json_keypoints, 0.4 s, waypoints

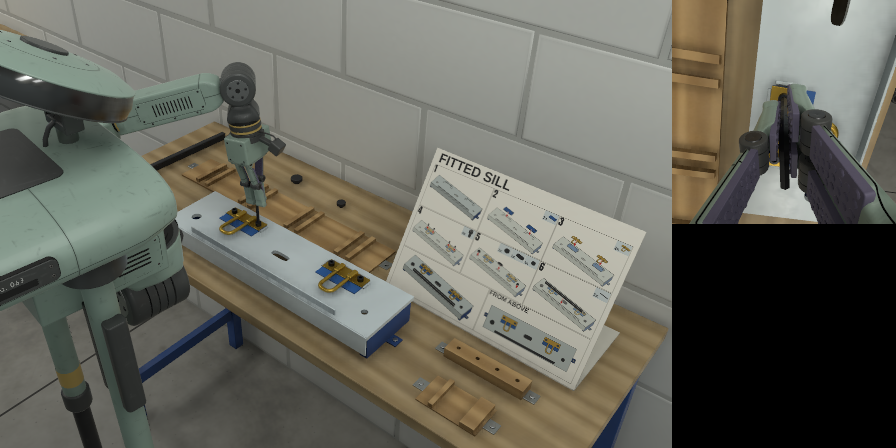R 562 143 142, 3 -12 -99, -96 -29 0, 5. Base. Camera -156 -898 976, 54 60 -59, 75 -67 1
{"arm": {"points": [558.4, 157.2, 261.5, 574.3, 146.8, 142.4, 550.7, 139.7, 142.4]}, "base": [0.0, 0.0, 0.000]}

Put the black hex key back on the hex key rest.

{"arm": {"points": [558.5, 173.5, 288.8, 568.4, 160.9, 169.4, 548.4, 161.6, 169.4]}, "base": [-0.1, 0.1, 0.000]}
